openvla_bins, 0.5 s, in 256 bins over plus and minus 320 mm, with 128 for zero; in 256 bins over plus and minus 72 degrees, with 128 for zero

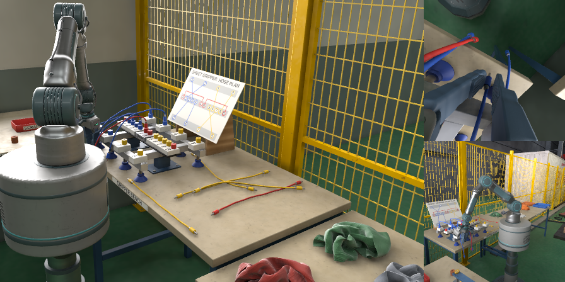R -556 17 1957, -2 87 49, -77 -32 55, 18. Base. Camera 1599, 4 -94 -34

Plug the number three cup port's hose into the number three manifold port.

128 128 128 128 128 128 0 128 128 128
